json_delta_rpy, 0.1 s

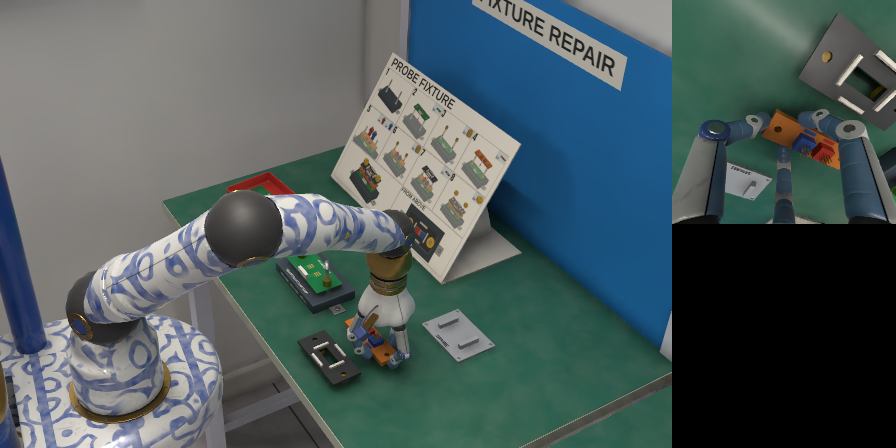R 491 -71 23, -1 0 -100, -16 99 1, 37, tips 0 -25 146, 23 13 146, -24 14 146. Base. Camera -8 -1093 1131, 30 75 -60, 93 -37 0

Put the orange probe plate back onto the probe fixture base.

{"arm": {"position": {"x": 0.0, "y": 0.0, "z": 7.0}, "grip": 0.16}}
